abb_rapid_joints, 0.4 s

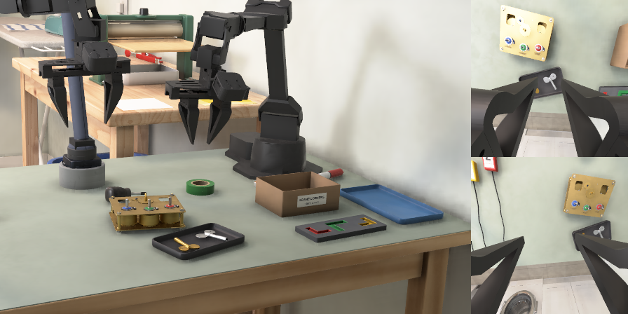R joints 53 21 61 1 96 54, 337 -96 961, -1 3 -100, 3 100 3, 66. L joints 47 25 64 6 93 44, 370 110 919, -9 -5 -99, 4 100 -5, 30. Camera 1624 -504 1248, -85 46 -25, 47 88 4
T_ROB_R: MoveAbsJ [52.9,21.2,61.5,1.5,96.2,54.5], vmax, fine, tool0;
T_ROB_R: g_MoveTo 66.0;
T_ROB_L: MoveAbsJ [46.9,25.0,63.7,5.7,93.0,44.5], vmax, fine, tool0;
T_ROB_L: g_MoveTo 30.0;

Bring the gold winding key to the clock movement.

T_ROB_L: MoveAbsJ [43.3,39.2,51.0,11.8,91.4,43.3], vmax, fine, tool0;
